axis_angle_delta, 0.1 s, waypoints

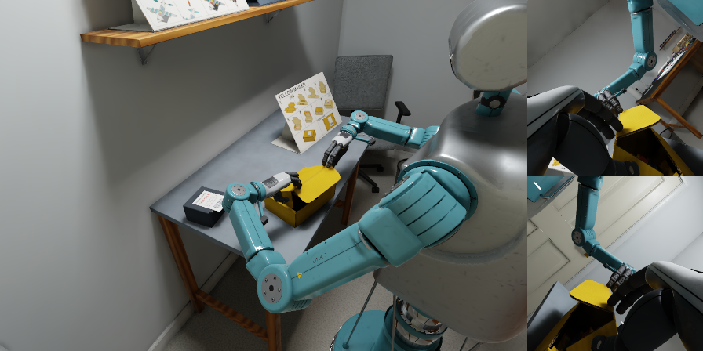R 451 -107 143, 1 63 -78, -14 77 62, 42, tips 15 19 124, 22 76 125, 4 75 125. L 448 104 143, 2 -63 -78, 12 77 -62, 42, tips 15 -18 124, 22 -75 126, 4 -74 125. Base. Camera -21 625 734, 61 -53 -60, -68 -73 -5

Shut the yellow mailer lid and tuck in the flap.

right position: 1.6 -0.2 3.8; rotation: -0.75 -0.37 -0.54 9.6; gripper: 4.3; thumb: 0.0 -0.1 0.0; index: 0.0 0.0 0.0; middle: 0.0 0.0 0.0
left position: 1.7 0.1 3.7; rotation: 0.76 -0.39 0.52 10.0; gripper: 4.2; thumb: 0.0 0.0 0.0; index: 0.0 0.0 0.0; middle: 0.0 -0.1 0.0
base: 0.0 0.0 0.0
